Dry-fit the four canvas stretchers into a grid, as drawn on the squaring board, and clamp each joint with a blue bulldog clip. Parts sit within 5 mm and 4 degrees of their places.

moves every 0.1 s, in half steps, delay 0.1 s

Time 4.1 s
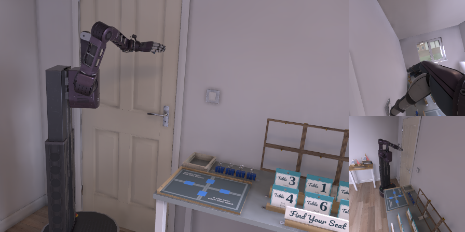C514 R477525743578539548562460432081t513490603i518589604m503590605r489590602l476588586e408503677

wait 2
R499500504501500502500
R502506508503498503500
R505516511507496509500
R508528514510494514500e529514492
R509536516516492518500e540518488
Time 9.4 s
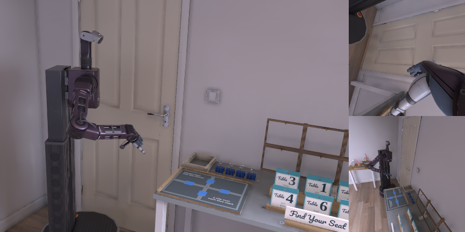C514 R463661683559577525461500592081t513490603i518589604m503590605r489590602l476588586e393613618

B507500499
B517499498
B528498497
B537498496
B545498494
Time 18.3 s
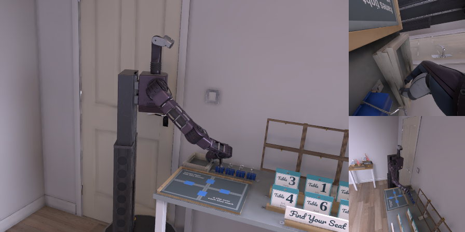C514 R569692726515576563409486539002t512527605i513547607m505536562r491534556l482533550e535627665

Rt501508497i502490495m500500498r500500498l500500498
R498500501t502510496i502492496m500500497r500500497
Rt502514496i502490496
Rt501512497m500500497r500500498l501500498
Rt501511498i501488497r500500498
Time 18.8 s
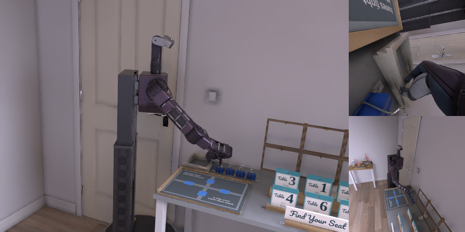C514 R569692726515576563409486539001t513528604i514547606m505536558r492534552l482533547e535627664

hold
Rm500500497r500500498l500500498
hold
R499490502
R499470502m500500498r500501498l500501498
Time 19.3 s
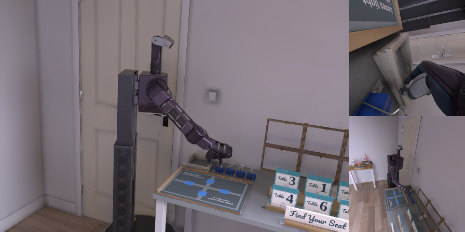C514 R569692726515576563409486539001t512527605i514545606m505537555r492533550l482533545e535627664

R498448492499502498500
R496432472499508498500
R494438456500516500500t504512496m500501499r500501499l500501499
R489460449501528502500
R488482451501536502500
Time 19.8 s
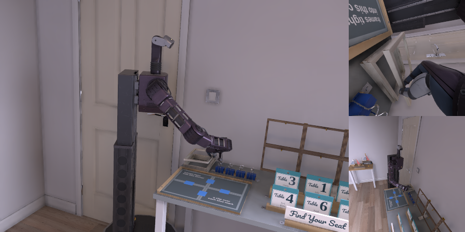C514 R568679719522576561414487549002t512527605i514545606m505537553r492535548l482535543e531622647

R489490453500540500500
R489492455500540500500r500501499
R489494455502540499500
R489496453502540499500
R487496454500540500500
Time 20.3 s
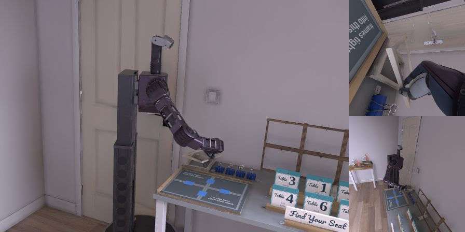C514 R566677707542576550435486575002t513527605i514545606m505538553r492536547l482535543e517620631

R485496456500540500500
R482498459500540500500
R478500454500538500500
R474502447500536500500
R469504444500534500500
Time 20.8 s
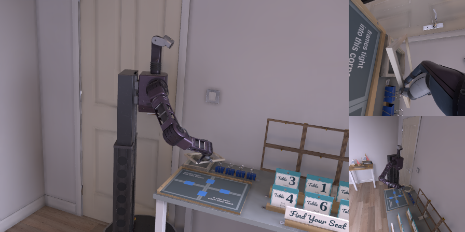C514 R562677694556576533464486592002t513527605i514545606m505538553r492536547l482535543e504614620

R465506443500532500500
R462508446500532500500
R456512448500536500500
R453514453500538500500
R452516456500540500500
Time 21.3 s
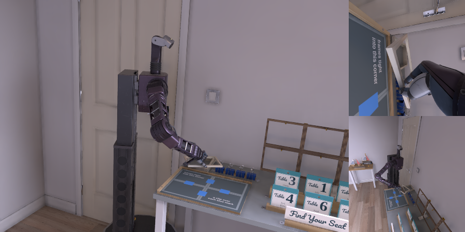C514 R552679680563576516492486599002t513527605i514545606m505538553r492536547l482535543e489609614

R450518458499540498500
R449520459499540498500
R447522459500540500500
R449520461500538500500
R455518465500532500500
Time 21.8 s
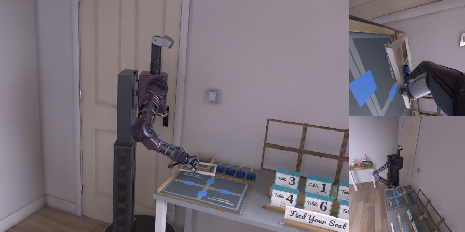C514 R539684667565576492528486595002t513527605i514545606m505538553r492536547l482535543e465613617

R461516467498524501500
R472512477498514501500
hold
hold
hold
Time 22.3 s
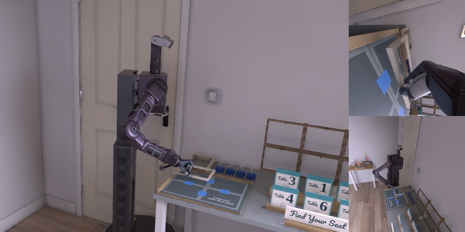C514 R534686663564576486536486592002t513527605i514545606m505538553r492536547l482535543e453615621

hold
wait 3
R503500503
hold
hold
hold
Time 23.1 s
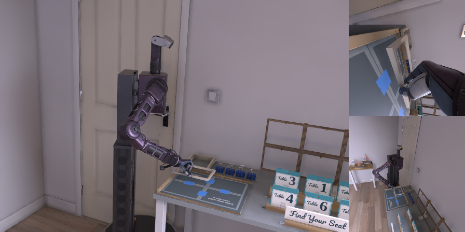C514 R534686663564576486536486592002t513527605i514545606m505538553r492536547l482535543e454615621

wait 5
R501516504
R499532504
R499546504500502500500
R500548506
R499536511i502490497
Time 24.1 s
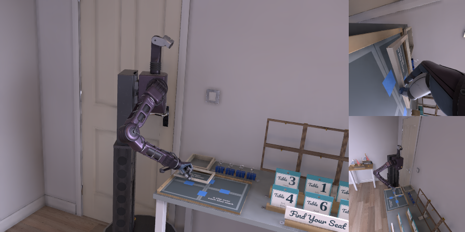C514 R534693664564576486537486592002t513527605i514545606m505538553r492536547l482535543e452622627

R496522514
R494510516
R492504517
hold
R498502507
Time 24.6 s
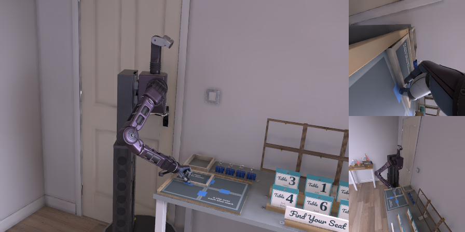C514 R533697667564576486537486592002t511527605i514545606m505538553r492536547l482535543e450624630

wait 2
Rt503507499i500496499
Rt501500500i500501500
Rt500498500i500502501
Rt501496499i500505500
Rt502491499i499517500m500499502r500500501l500500501
